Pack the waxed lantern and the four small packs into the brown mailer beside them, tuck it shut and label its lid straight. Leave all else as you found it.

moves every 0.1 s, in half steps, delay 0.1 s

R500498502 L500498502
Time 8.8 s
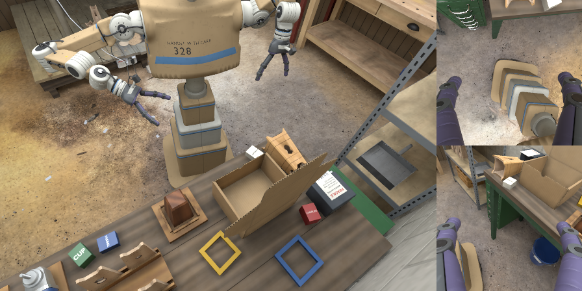C555 R456677414587546482485490402126t500426646i500574647e349653457 L565669459494596474412482455126t500575646i500426647e602588521

R500494502 L500494502
R500484504e502490498 L500486502e494480503
R500472504e502478500 L500474504e490464505
R500462502e502468500 L500462504e490452505
R500452502e502462498 L500452502e489448507
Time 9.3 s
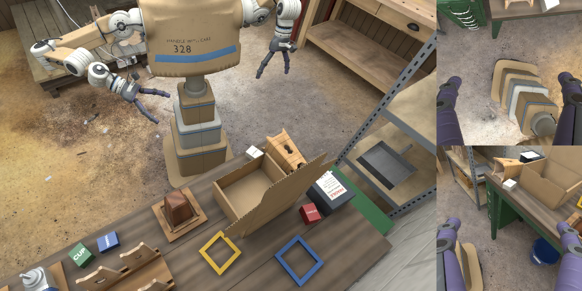C555 R456674414587546482485490402126t500426646i500574647e349651456 L565667459494596474412482455126t500575646i500426647e601584521

R500446502e502460496 L502446502e489450509
R500452504e502464496 L502450502e492454505
R500456504e502464498 L502456502e494454502
R500458502e502464498 L500460504e496456500
R500458502e502464498 L500460504e496456500
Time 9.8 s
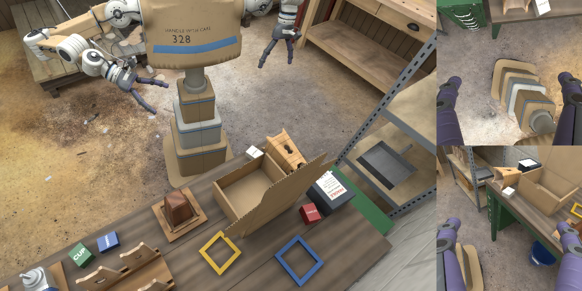C555 R456660414587546482485491402126t500426646i500574647e350640456 L565653459494596474412482455126t500575646i500426647e599571524

R502458504e502462498 L500458502e496456500
R502460504e502464498 L500460502e496456500
R500456502e502462498 L502458502e496456500
R500458502e502462500 L502458502e498456498
R500456502e502462498 L500456502e498456500
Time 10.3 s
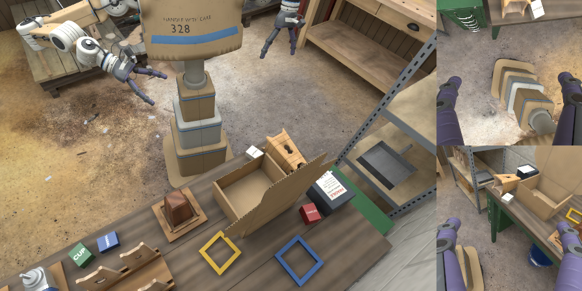C555 R456650414587546482485490402126t500426646i500574647e350629456 L565642458494596474412482455126t500575646i500426647e597559524

R500456502e502462498 L500456504e496456500
R500456504e502462498 L500456504e496454500
R500456504e502460498 L500456504e496454500
R502458504e502462498 L502460502e496456498
R502458502e502462498 L502460502e496456498
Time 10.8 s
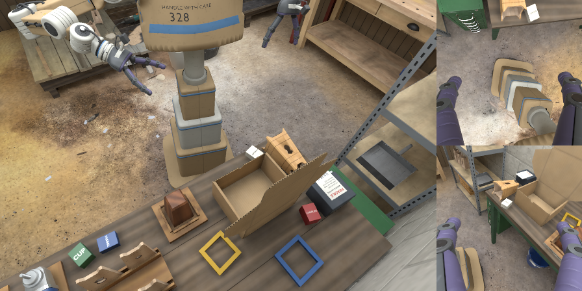C555 R456640414587546482485490402126t500426646i500574647e350619456 L565632459494596474412482455126t500575646i500426647e597547524

R500464502e502464500 L500466502e498456494
R500478502e500474502 L500478504e499466492
R500490504 L500490504e498482496
hold
hold
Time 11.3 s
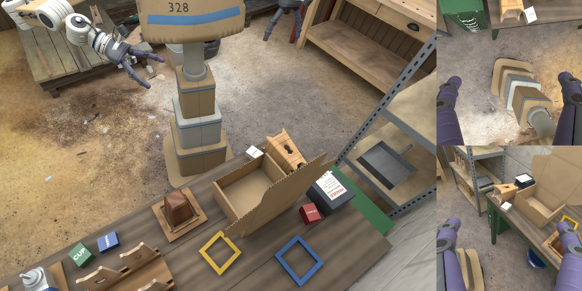C555 R456633414587546482485491402126t500426646i500574647e350611457 L565626459494596474412482455126t500575646i500426647e596538523

hold
L502496502
hold
L502496502500498502500
L502496500498490504500
L504494496495482508500
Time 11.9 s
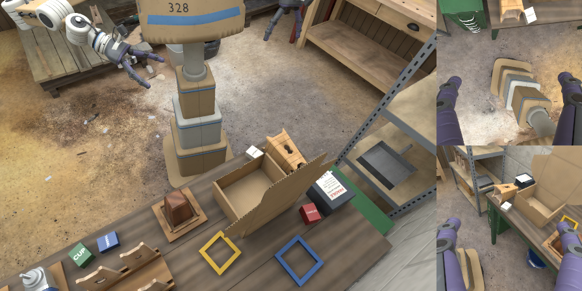C555 R456633414587546482485491402126t500426646i500574647e350611457 L565625458493596473413481454126t500575646i500426647e596538524

L509492491495472512500
L513490487495462518500
L515488485494452522500
L518486481494444528500e529528512
L522486478493436534500e535536513
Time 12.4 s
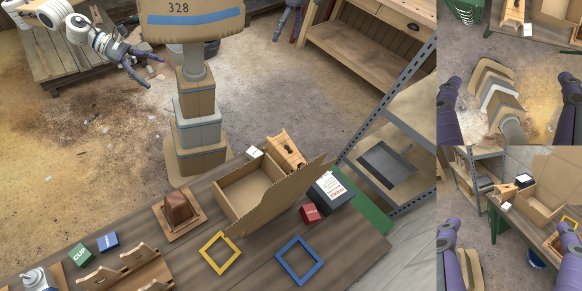C555 R456633414587546482485491402126t500426646i500574647e350611457 L568623454490594466437467430126t500575646i500426647e600542527

L526488478495428538500e535540515
L530488476496422544500
L532490477498416550500
L534492477500412554500
L536496477501408560500
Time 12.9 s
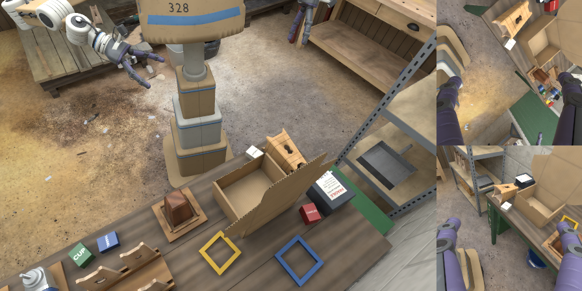C555 R456633414587546482485491402126t500426646i500574647e350611457 L575621447482586453514455412126t500575646i500426647e609553531

L538498477505406567500
L540504479508404571500e533570511
L540510479510402577500
L536518481512406579500
L532524483515406584500
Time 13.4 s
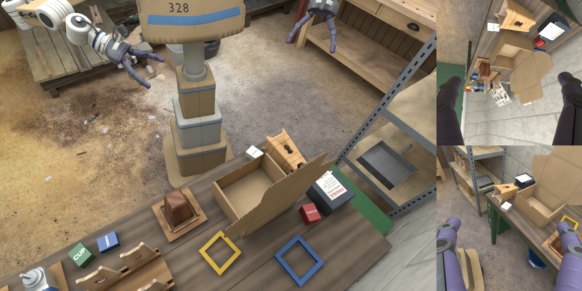C555 R456633414587546482485491402126t500426646i500574647e350611457 L586622440476575439593499462126t500575646i500426647e618571535

L528528482519410584500
L524532482521412586500
L517538485523418586500
L511542485525420588500e505578492
L505544484527426585500e499574490
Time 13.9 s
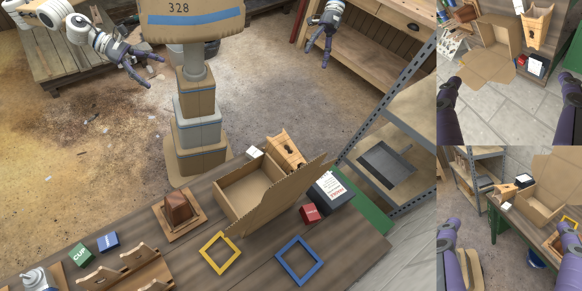C555 R456633414587546482485490402126t500426646i500574647e350611457 L592632434471567432561568541126t500575646i500426647e622592535

L499542486528432579500e497566484
L491544487528436575500e493566483
L487544487526442572500
R498496502 L483540487526446568500
L481538488527452562500
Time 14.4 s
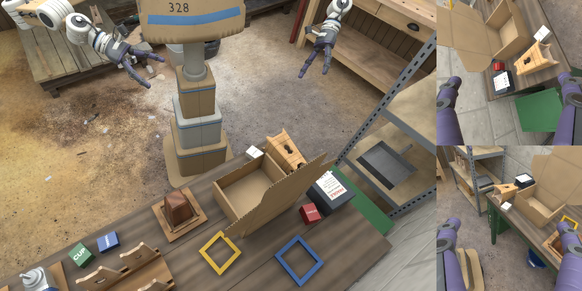C555 R456633414587546482485490402126t500426646i500574647e350610457 L591644429466562430473565571126t500575646i500426647e620611532

L477532490525458556500
L477530492522464550500e486546481
L479526492520468544500e486544481
L483520493517476534500
L482516495514480527500
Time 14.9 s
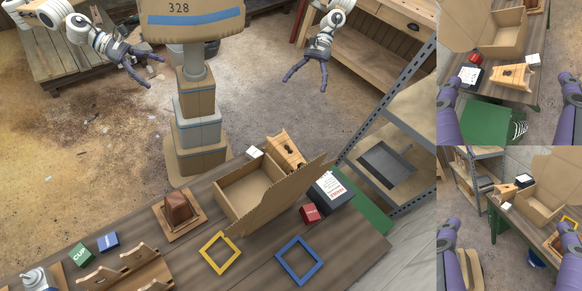C555 R456633414587546482485490402126t500426646i500574647e350611457 L585653426461561431427525563126t500575646i500426647e617623527

L486510499510486519500
L492504501507492513500
L496500502
hold
hold
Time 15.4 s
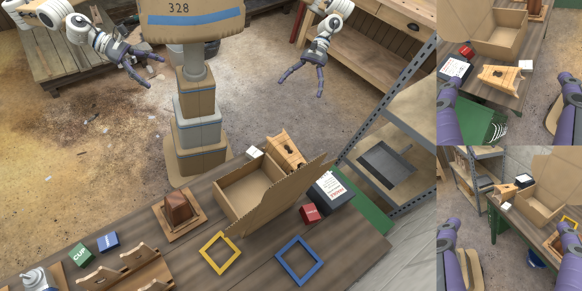C555 R456633414587546482485490402126t500426646i500574647e350611457 L583655425459560431419511557126t500575646i500426647e616626525

hold
hold
L500496504
L500494506
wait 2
L498498502
hold
R489508491500504502500
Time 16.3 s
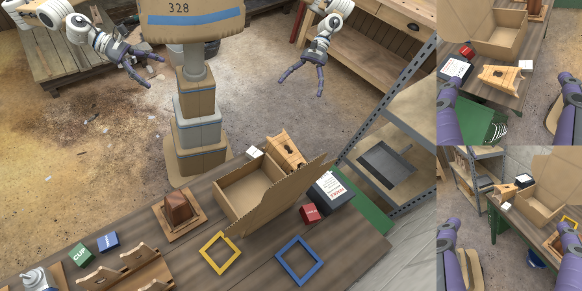C555 R456633414587546482485490402126t500426646i500574647e350611457 L583655426459560431419511558126t500575646i500426647e616626526

R468526469502512506500
R452542450501518510500
R443550439501522512500
R437554433503524512500
R437554433503524512500
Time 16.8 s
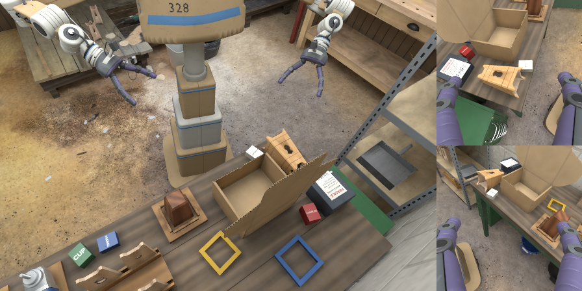C555 R446643401580552472472490404126t500426646i500574647e348609459 L583655426459560431419511558126t500575646i500426647e616626525

R443552437503522512500
R449548442501522512500
R461534459501516510500
R481512484500508506500
R496500500
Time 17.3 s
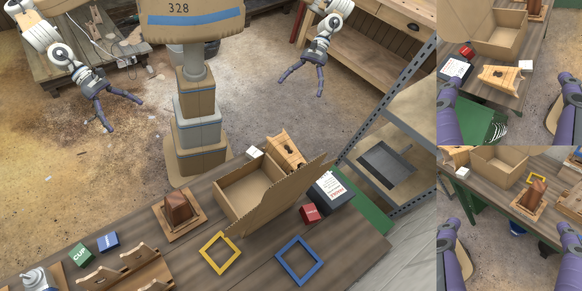C555 R433655386570560460458489410126t500426646i500574647e350613458 L583655425459560431419511557126t500575646i500426647e616626525

hold
hold
hold
hold
R500494504
R500494506
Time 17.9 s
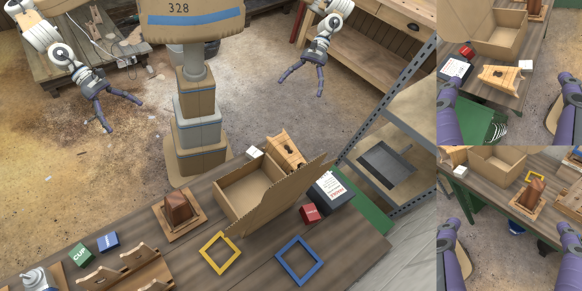C555 R433655386569560460457489410126t500426646i500574647e350613458 L583655425459560431419511557126t500575646i500426647e616626525

hold
hold
hold
L481516486t500488500i500512500
L461536467504500500500
L448548452508502499500t500490499i500511499
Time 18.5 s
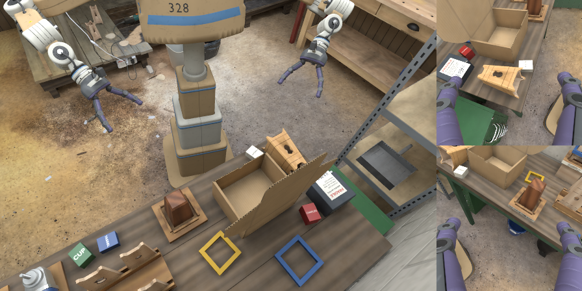C555 R433655387569560460457488410126t500426646i500574647e350612458 L581656424459560431419511558125t500571647i500429647e615627524

L440558445514506495500t500493499i500510499
L438562445521508492500t500494500i500505500
L438562445527512488500t500494500i500506500e460498380
L440564447529514488500t500499501i500503501e454484378
L444566451529514486500t500497501i500515500e443480383
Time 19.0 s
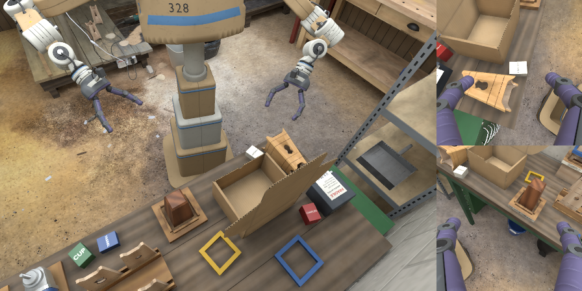C555 R433655386569560460457489410126t500426646i500574647e350612458 L566673410458572445423505564096t500556646i500444646e606634499

L447566456528514482500t500499500i500502500e439472389
L455564460524512478500t500497500e432466398
L465564467522508476500
L470568475522506476500t500499500
L481564486516504481500
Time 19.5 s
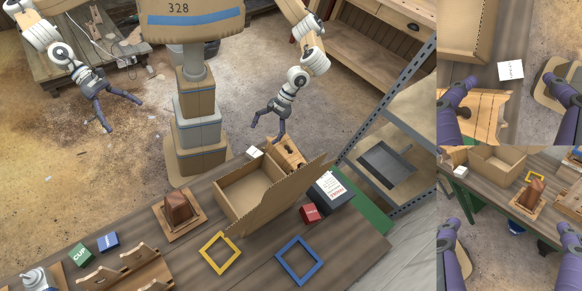C555 R433655386569560460457489410126t500426646i500574647e349612458 L554690399464588467432499573088t500554647i500449647e589627471

L491556493507502489500
L498534502
L500512504
hold
hold
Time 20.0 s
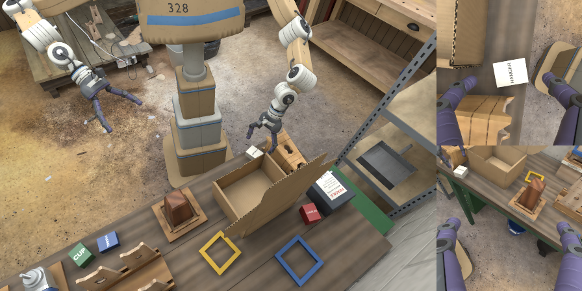C555 R433655386569560460457489410126t500426646i500574647e349612458 L550704395474594477434500575089t500553647i500448647e577626463

L498518504t500495500i500505500
L496538504
L496546504i500505500
L498542502t500498500i500505500
L500532502i500505500
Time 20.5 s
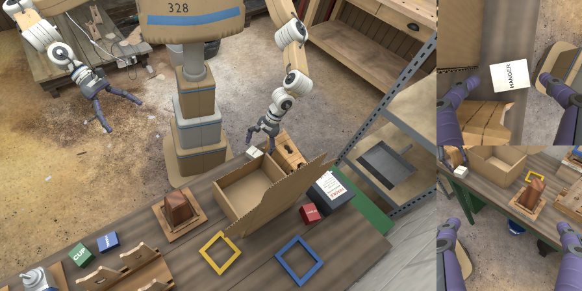C555 R432655386569560460457489410126t500426646i500574647e349612458 L550712395474594478434500575080t500548647i500453647e572627462

L500520502t500498500i500505500
L498514500496498498500t500497500i500505500
L498514502498500498500i500505500
Re504506498 L501508508t500497500i500505500e464494493
L503500510502502500500t500497500i500505500e467484491
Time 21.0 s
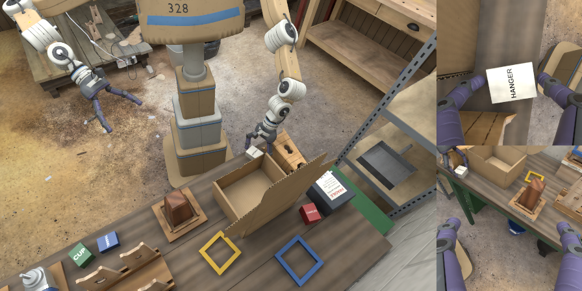C555 R432655386569560460457489410126t500426646i500574647e349613458 L549719394475594476434501575069t500545646i500460647e564627459

L503490506t500496500i500505500
L501502512502500500500t500496500i500505500
Lt500496500i500505500
Lt500500499i500505500
Lt500496499i500506499
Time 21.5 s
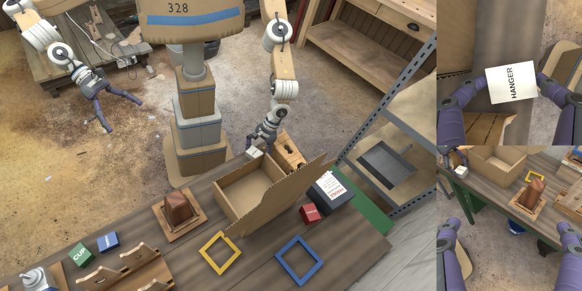C555 R432655386569560460457489410126t500426646i500574647e350612458 L549719394474594477434500575059t500541647i500466647e559625458

Lt500490498i500513497
Lt500484498i500519495
hold
Lt500485498i500521495
hold
L495498514500500502500e516504503
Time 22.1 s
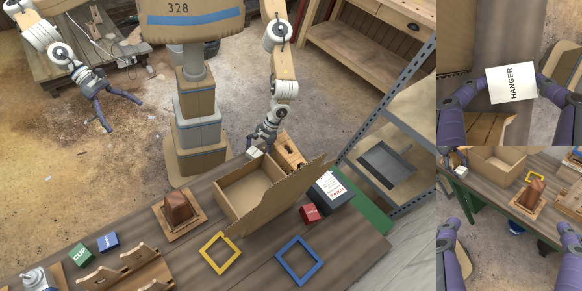C555 R432655386569560460457489410126t500426646i500574647e350612458 L549720394474594478434500575055t500539646i500468646e559626458

L488490519500500504500e555510517
L493474515496500506500e580518531
L493464513491502509500
L476466522485502517500
L459468533480502522500
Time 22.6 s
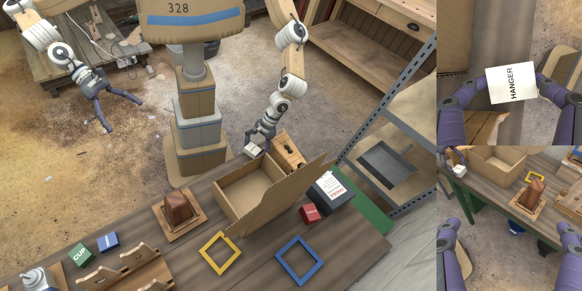C555 R433655386569560460458489410126t500426646i500574647e350612458 L546715396469591474435500576055t500539646i500468646e574629464

L463462539480498522500
L474450546484496519500
L494432552491496513500
L506418553
L504410550502498502500
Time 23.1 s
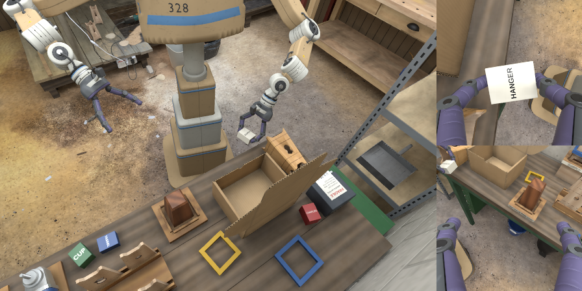C555 R432655386569560460458489410126t500426646i500574647e349612458 L540701407458582461433501574055t500539646i500468646e593637482

L498408546
L493420536504500500500
L490436527e515464487
L493466515e509472487
L497486508
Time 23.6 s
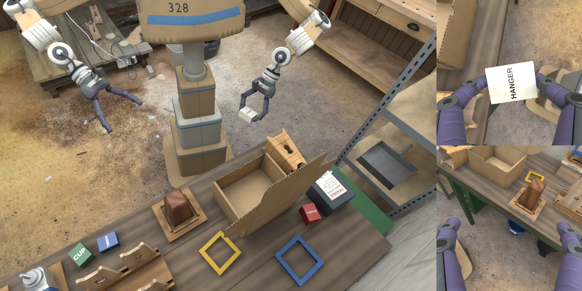C555 R432655386569560460457489410126t500426646i500574647e350612458 L539682416459583461432501573055t500539646i500468646e601630485

hold
hold
hold
B504501498
B510502494
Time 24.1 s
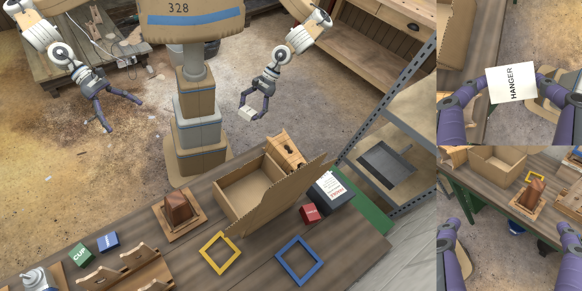C555 R433655386569560460457489410126t500426646i500574647e350612458 L539681417459583462432500573055t500539646i500468646e602628485

B516503491
L502500498 B522504488
B528505484
B533505481
B537506479
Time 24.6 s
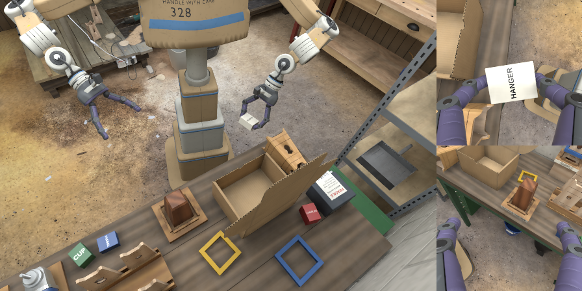C555 R432655378567560457453489412126t500426646i500574647e352613454 L539681404457583464435500576055t500539646i500468646e604628471

B541507477
B543507475
B544507474
B546507474
B545507475
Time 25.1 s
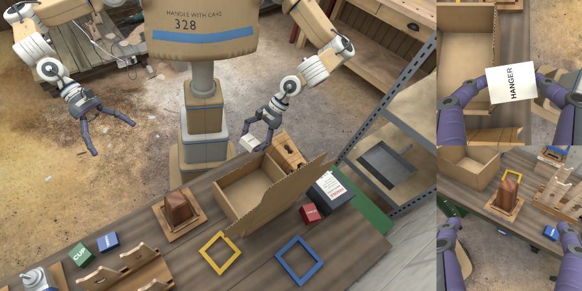C555 R429655362563560451446489417126t500426646i500574647e356612445 L538681378454583468442500582055t500539646i500468646e609628440

B543507476
B541507477
B537507479
B533506481
B528505484
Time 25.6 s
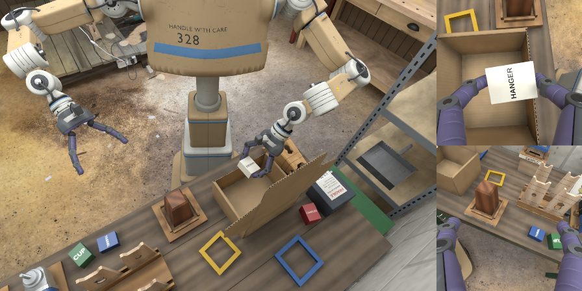C555 R425655347559560446439489422126t500426646i500574647e359612436 L536681354451583472449500586055t500539646i500468646e611628409

B522504487
B516503491
B509501495
hold
hold
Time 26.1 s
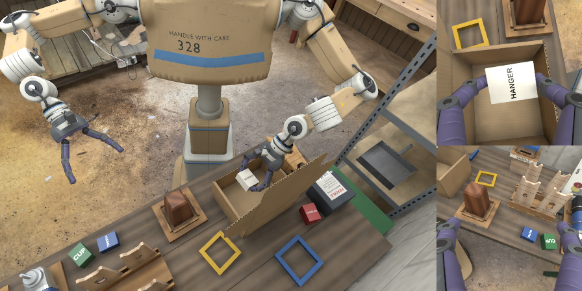C555 R423655341557560444436489424126t500426646i500574647e360612432 L534681344450583474453500588055t500539646i500468646e611628394

hold
hold
hold
hold
hold
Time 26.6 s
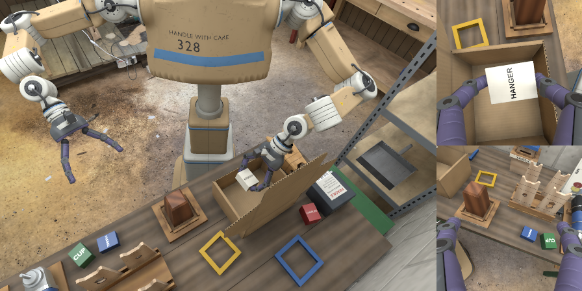C555 R423655341557560444436489424126t500426646i500574647e360612431 L534681344450583474453500588055t500539646i500468646e611628394

hold
L500526500
L500556496
L499582490498500502500
L497596488
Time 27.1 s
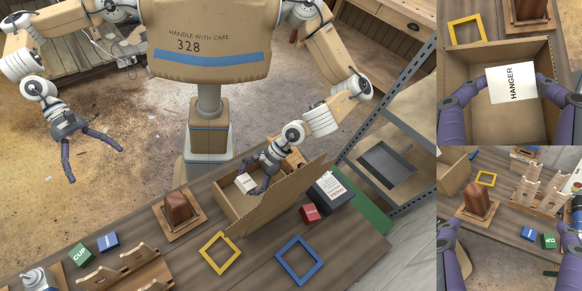C555 R423655341557560444436489424126t500426646i500574647e360612431 L533687343450583474453499588055t500539646i500468646e610631395

L495594490500502494500
L493582493505502486500
L488566497512500477500
L486552501514500471500
L488540501510500475500
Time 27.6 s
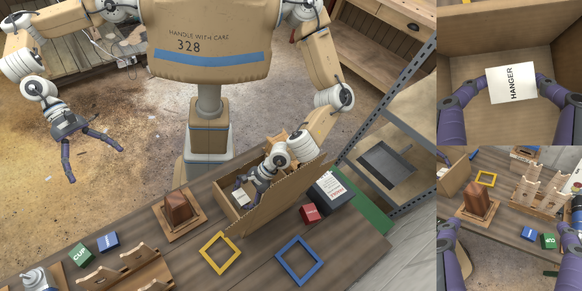C555 R423655341557560444436489424126t500426646i500574647e360612431 L531712340460589480454499589055t500539646i500468646e599639393

L492536501507500483500
L498520502
L502506502500498496500
hold
hold
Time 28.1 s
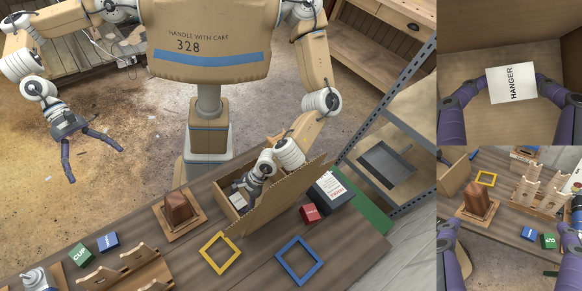C555 R423655341557560444436489424126t500426646i500574647e360612431 L529719340470594484453500589055t500539646i500468646e588639389

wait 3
L502498502
hold
hold
Lt500493499i500511498
L502496502t500501500i500501500
Lt500502500i500498500
L504492502t500504500i500496500
L513478507498500502500t500509500i500487500
L527460512498502506500t500516500i500480500e542486505
L547444520495502510500t500510500i500484500e571482518
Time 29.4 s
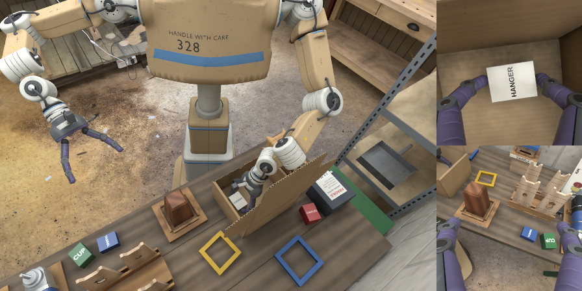C555 R423655341557560444436489424126t500426646i500574647e360612431 L530717340470594483453501588067t500545646i500462647e590638389

L564434525495500514500t500504500i500492500
L580430533493500515500t500499500
L585432537493500517500
L585440541493496517500
L587444545493492515500
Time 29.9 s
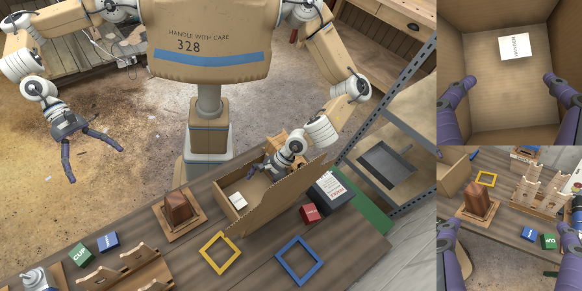C555 R423655341557560444436489424126t500426646i500574647e360612431 L547701347459589478453501588091t500554646i500447647e614633400

L586452551495490514500
L588458555495488514500
L592468558495486512500
L596478558495486510500
L596488550495490508500
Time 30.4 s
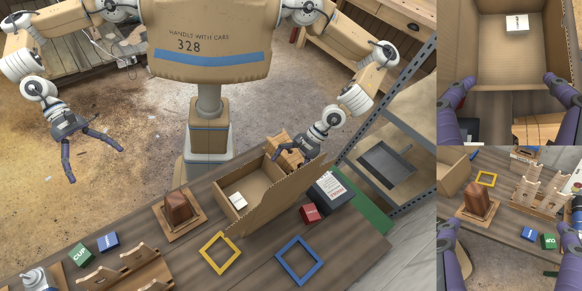C555 R423655341557560444436489424126t500426646i500574647e360612431 L570689360452582468444500583091t500554646i500447647e636619425

L601498536493498507500
L607510513493512509500
L605520489493524509500
L591528461495526508500
L569530439498524506500e470576423
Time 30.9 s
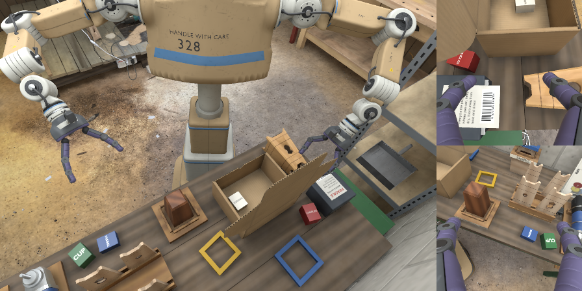C555 R423655341557560444436489424126t500426646i500574647e361612431 L597690366445576466448500586091t500554646i500447647e642605436

L537526419500516500500
L506518406502506494500
L480518404507496489500
L466520407509490485500
L464522427507488485500
